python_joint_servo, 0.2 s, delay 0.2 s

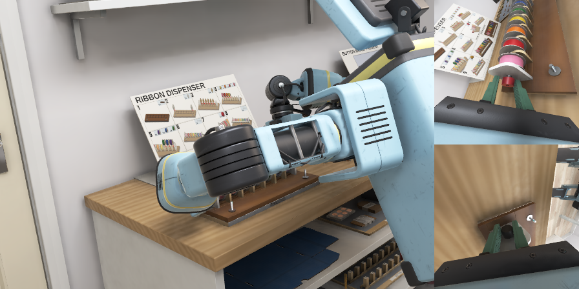R joints 119 -6 -82 62 -74 98 147, 477 105 59, -38 12 -92, -91 -24 34, 25. L joints 103 117 -95 126 165 -25 -155, 391 431 61, 71 -55 -44, -60 -15 -79, 32. Torso joints 308. Base. Camera -693 900 523, 86 -42 -28, -46 -89 -8
right.servo_j([2.085, -0.102, -1.425, 1.076, -1.297, 1.705, 2.560])
right.gripper.move(0.025)
left.servo_j([1.792, 2.041, -1.661, 2.193, 2.879, -0.437, -2.698])
left.gripper.move(0.032)
torso.move(0.308)
base.move(0.000, 0.000, 0.000)

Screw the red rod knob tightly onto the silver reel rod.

right.servo_j([2.103, -0.012, -1.448, 1.313, -1.421, 1.561, 2.665])
right.gripper.move(0.014)
left.servo_j([1.734, 2.012, -1.556, 2.164, 2.689, -0.516, -2.361])
left.gripper.move(0.040)
torso.move(0.309)
